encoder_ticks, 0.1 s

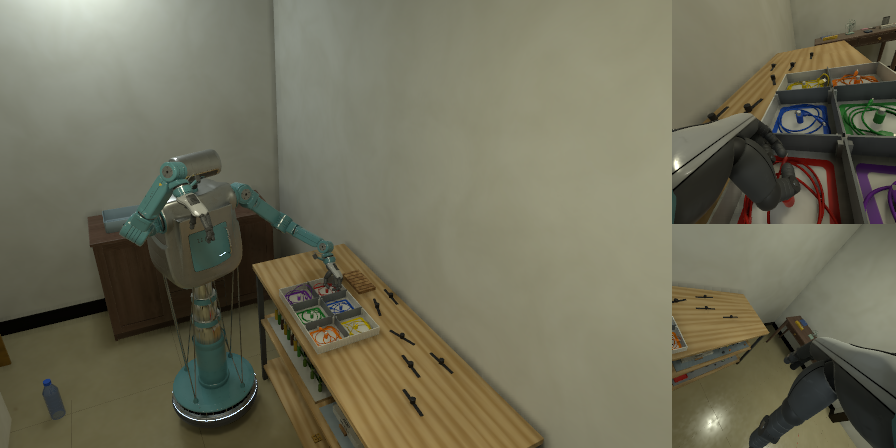R joints 115 31 -50 71 66 -115 30, 505 -258 638, 0 0 -100, 100 0 0, 96, tips 15 -12 123, 21 106 124, 4 106 125. L joints 12 44 -7 71 72 -46 1, 478 430 36, 5 -45 -89, -97 -21 6, 5, tips 18 -33 106, 18 -61 108, 6 -44 74. Torso joints 446. Base. Camera 1781 -981 1406, -60 66 -46, 73 68 3
3354,2403,1482,2857,2794,737,2387,96,15,-12,123,21,106,124,4,106,125,2181,2548,1972,2853,2864,1523,2058,5,18,-33,106,18,-61,108,6,-44,74,446,0,0,2048

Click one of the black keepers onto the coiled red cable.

3354,2403,1482,2858,2794,737,2388,96,15,-12,123,21,106,124,4,106,125,2176,2554,1975,2865,2863,1519,2068,5,18,-32,106,18,-61,108,6,-44,75,446,0,0,2048
